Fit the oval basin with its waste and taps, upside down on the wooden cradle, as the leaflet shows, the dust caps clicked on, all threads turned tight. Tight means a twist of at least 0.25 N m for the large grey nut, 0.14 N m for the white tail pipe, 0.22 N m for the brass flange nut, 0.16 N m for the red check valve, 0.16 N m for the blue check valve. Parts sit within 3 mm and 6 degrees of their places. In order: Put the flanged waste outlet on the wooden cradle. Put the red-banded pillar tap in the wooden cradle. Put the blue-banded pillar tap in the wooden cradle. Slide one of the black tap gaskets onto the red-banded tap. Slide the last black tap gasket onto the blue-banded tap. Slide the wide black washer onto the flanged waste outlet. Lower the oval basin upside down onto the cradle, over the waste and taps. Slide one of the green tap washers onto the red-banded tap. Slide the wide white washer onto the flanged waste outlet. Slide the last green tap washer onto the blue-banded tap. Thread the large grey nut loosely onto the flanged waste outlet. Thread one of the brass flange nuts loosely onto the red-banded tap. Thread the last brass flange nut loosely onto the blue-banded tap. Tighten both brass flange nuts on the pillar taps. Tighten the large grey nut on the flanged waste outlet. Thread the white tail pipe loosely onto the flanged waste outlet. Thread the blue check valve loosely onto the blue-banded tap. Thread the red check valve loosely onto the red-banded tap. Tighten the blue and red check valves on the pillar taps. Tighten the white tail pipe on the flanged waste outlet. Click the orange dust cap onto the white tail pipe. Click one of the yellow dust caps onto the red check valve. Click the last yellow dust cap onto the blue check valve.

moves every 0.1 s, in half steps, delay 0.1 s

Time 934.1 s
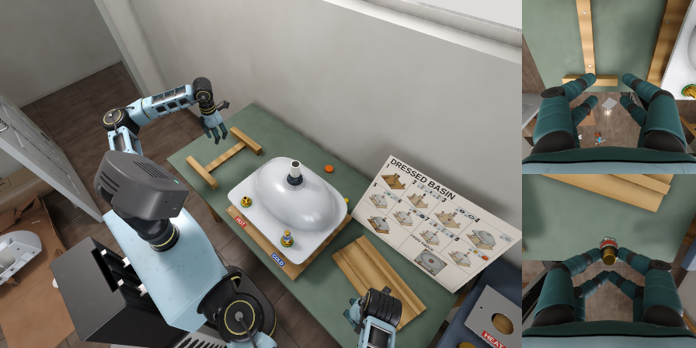C554 R555717281501600499578499438018t518483630i519517630m481504627r481495628e519653214 L445688441500600500566500425034t518525631i519475631m481475631r481524631e372646421

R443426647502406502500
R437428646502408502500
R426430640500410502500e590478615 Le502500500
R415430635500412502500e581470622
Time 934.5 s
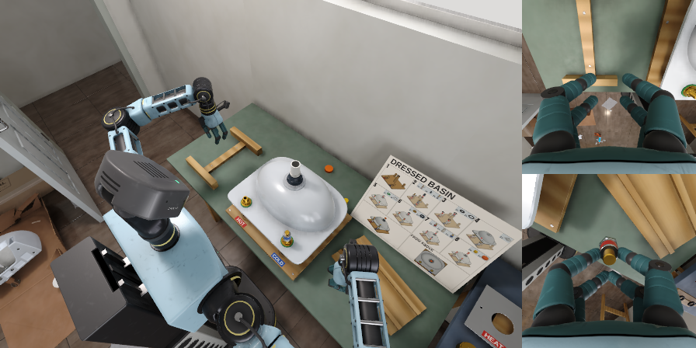C554 R545705306500600500599500486018t518483630i519517630m481504627r481495628e535652230 L445688441500600500566500425034t518525631i519475631m481475631r481524631e372646421

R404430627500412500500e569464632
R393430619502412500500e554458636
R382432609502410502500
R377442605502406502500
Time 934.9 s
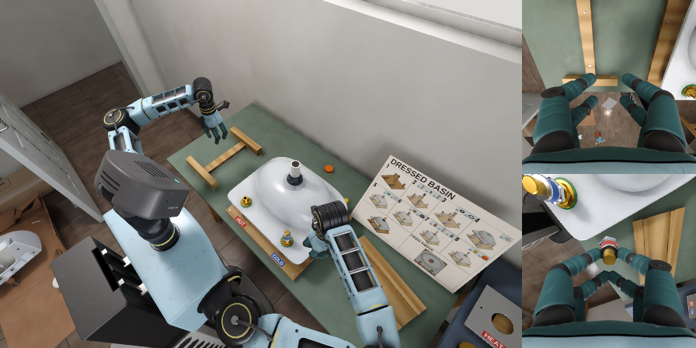C554 R529694326501600500593499536018t518483630i519517630m481504627r481495628e546645252 L445688441500600500566500425034t518525631i519475631m481475631r481524631e372646420

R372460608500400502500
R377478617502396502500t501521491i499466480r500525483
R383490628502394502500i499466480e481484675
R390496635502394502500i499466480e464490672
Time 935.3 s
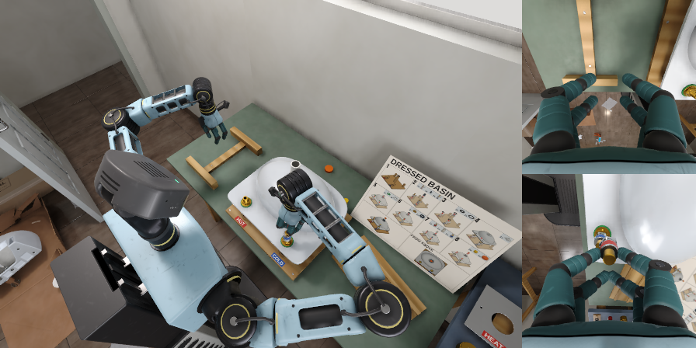C554 R509689346501600499559500581018t519483630i519517630m481504627r481494628e547641280 L445688441500600500566500425034t518525631i519475631m481475631r481524631e372646420

R394498638502394502500i498466480e446494666
R396506638502396502500i498466480e429502659
R396514638502396502500i499466480
R406532625502406502500i499466480
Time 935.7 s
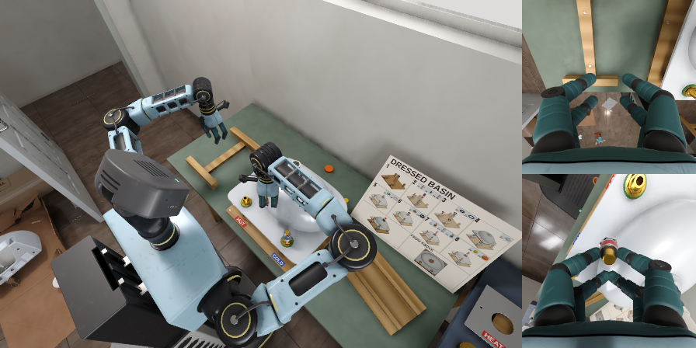C554 R493689369501600499503501600018t519483630i519517630m481504627r481494628e536640307 L445688441500600500566500425034t518525631i519475631m481475631r481524631e372647420

R421550603504420503500i499466480
R444560572504444501500i499466480
R467556542504466501500i499466480
R483542518504482501500i499466480
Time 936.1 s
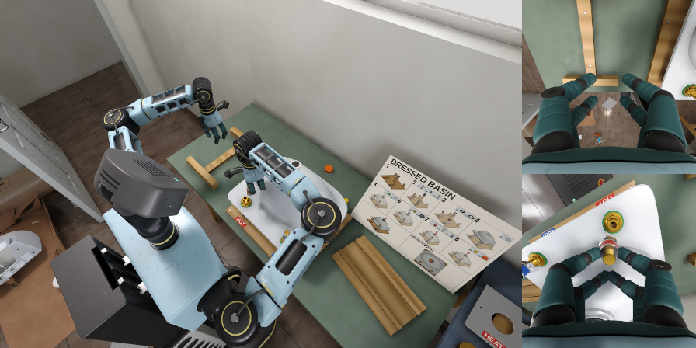C554 R482698384501600498466502594018t519483630i519517630m481504627r481494628e525645321 L445688442500600500566500425034t518525631i519475631m481475631r481524631e372646421

R491526505i499466480
R496514501i499466480
Ri499466480
Ri499466480
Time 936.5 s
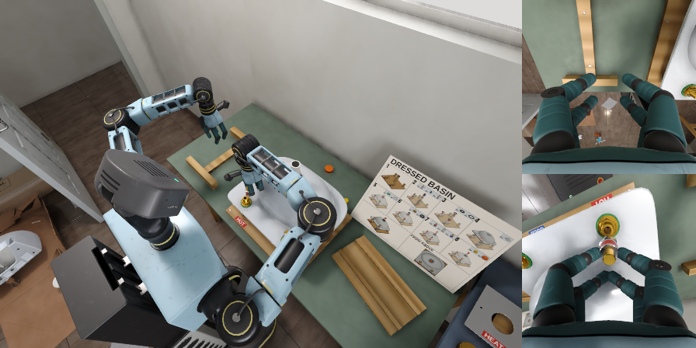C554 R481701385500600500463500593018t519483630i519517630m481504627r481494628e525646322 L445688441500600500566500425034t518525631i519475631m481475631r481524631e372646420

Ri499466480
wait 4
R501500494
hold
hold
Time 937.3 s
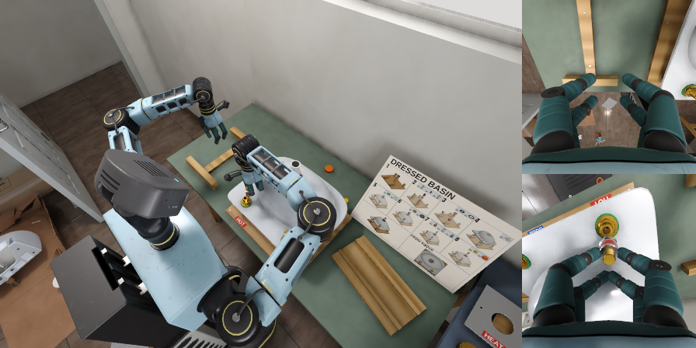C554 R481702385500600500463500593018t519483630i519517630m481504627r481494628e525647321 L445688441500600500566500425034t518525631i519475631m481475631r481524631e372647420

R501498496
hold
hold
R491496493
R482496487502498500500
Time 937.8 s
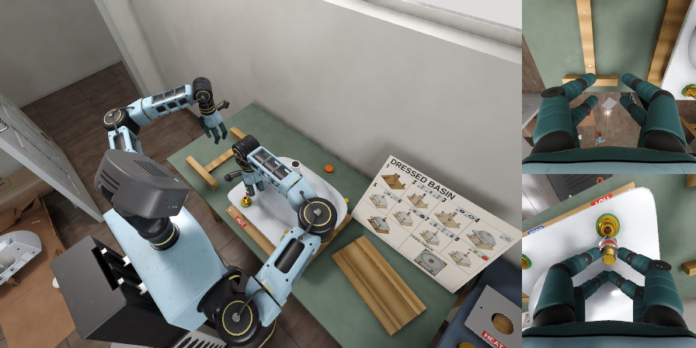C554 R481702384500600500463500593018t519483630i519517630m481504627r481494628e525647321 L445688441500600500566500425034t518525631i519475631m481475631r481524631e372647420

R474494482
R474496482502496500500
R482500487
R491508493
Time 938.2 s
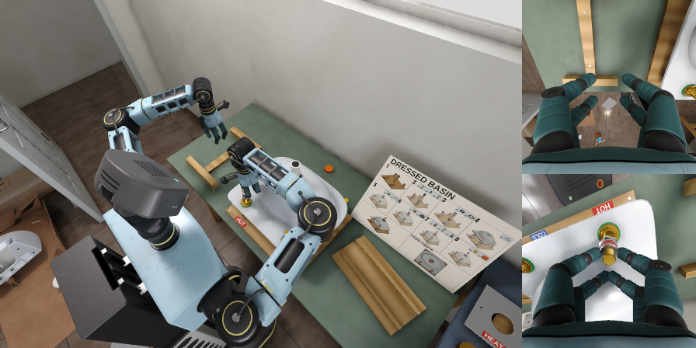C554 R477701382500600501461499592018t519483630i519517630m481504627r481494628e525646321 L445688441500600500566500425034t518525631i519475631m481475631r481524631e372647420

R497514495
R499516496500500502500
R499512496
hold
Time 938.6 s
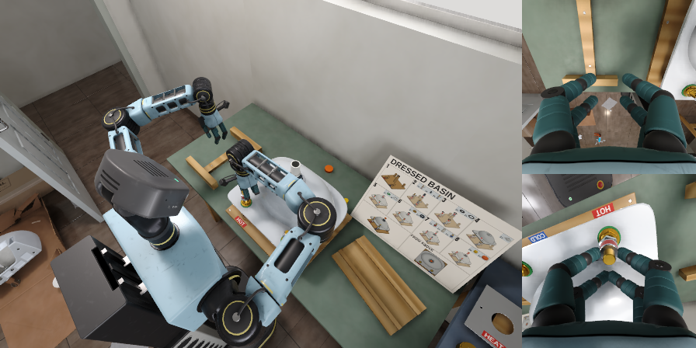C554 R477704382500600501461499592018t519483630i519517630m481504627r481494628e525647322 L445688441500600500566500425034t518525631i519475631m481475631r481524631e372646421

hold
hold
R501500494500516500500
R502502490500536500500
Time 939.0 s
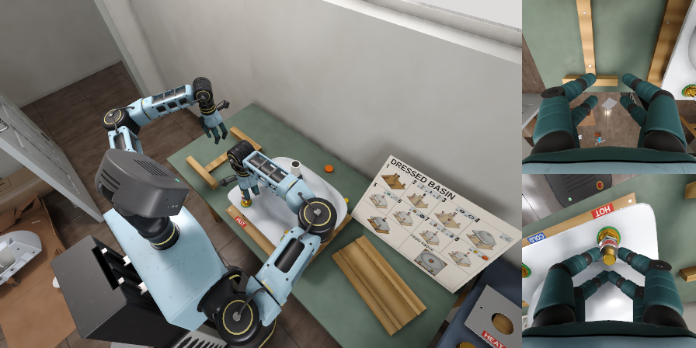C554 R477704382499600501463499593018t519483630i519517630m481504627r481494628e525648321 L445688441500600500566500425034t518525631i519475631m481475631r481524631e372646420

R500502484500574500500
R499502478500606500500t500520492i499466480m500476484
R498502475500630500500
R494502475498640500500
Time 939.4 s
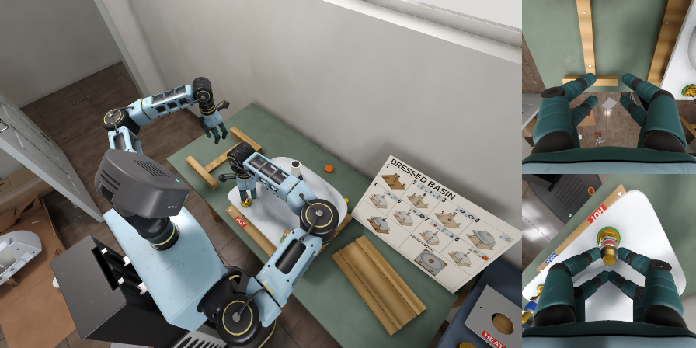C554 R477704380500600501514499599018t519483630i519517630m481504627r481495628e527647320 L445688441500600500566500425034t518525631i519475631m481475631r481524631e372646420

R488502476498646500500i499466480
R483502477500646500500i499467480r500524484
R481502481500646500500t500519492i499467481m500477485
R478502485500646500500i499467481
